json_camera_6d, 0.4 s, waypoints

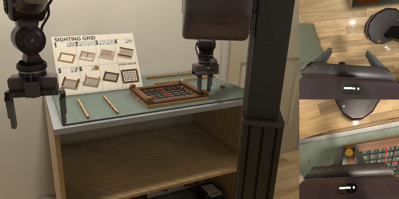R 248 -46 1379, 1 95 32, -96 10 -27, 36. L -281 55 772, 1 95 32, 98 -7 20, 110. Base. Camera 463, 0 -95 -32
{"right": {"position": [0.248, -0.046, 1.379], "rotation": [0.292, 0.308, -0.905, -0.956, 0.099, -0.274], "gripper": 0.036}, "left": {"position": [-0.281, 0.055, 0.772], "rotation": [-0.209, -0.315, 0.926, 0.978, -0.073, 0.196], "gripper": 0.110}, "base": [0.000, 0.000, 0.000]}

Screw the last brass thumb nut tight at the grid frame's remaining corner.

{"right": {"position": [0.257, -0.078, 1.380], "rotation": [0.467, 0.283, -0.838, -0.884, 0.157, -0.440], "gripper": 0.036}, "left": {"position": [-0.281, 0.055, 0.772], "rotation": [-0.209, -0.315, 0.926, 0.978, -0.074, 0.196], "gripper": 0.110}, "base": [0.000, 0.000, 0.000]}
